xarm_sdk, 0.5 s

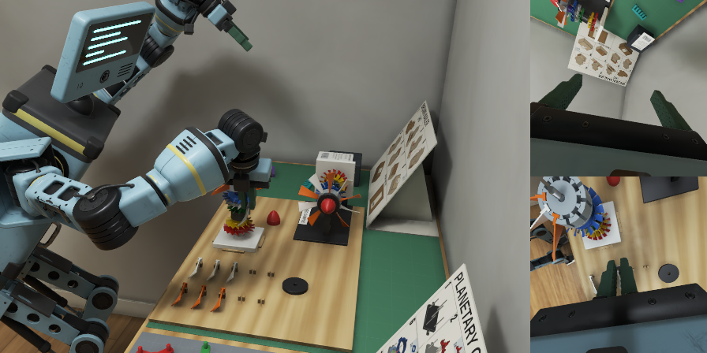R 582 -341 969, 11 33 -94, 95 -31 0, 8. L 603 48 1267, 71 0 -71, 0 100 0, 110. Base. Camera 493 -1432 1503, 11 91 -39, 99 -11 2
right.set_servo_cartesian([581.9, -340.9, 969.2, 179.9, -20.0, 72.2])
right.set_gripper_position(62)
left.set_servo_cartesian([603.0, 47.7, 1267.0, 180.0, 45.0, -179.9])
left.set_gripper_position(850)
base.move(0.0, 0.0, 0.0)

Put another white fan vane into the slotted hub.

right.set_servo_cartesian([563.8, -260.0, 1029.4, 180.0, -20.1, 72.3])
right.set_gripper_position(0)
left.set_servo_cartesian([602.9, 47.7, 1267.0, 180.0, 45.0, -179.9])
base.move(0.2, 0.1, 0.0)
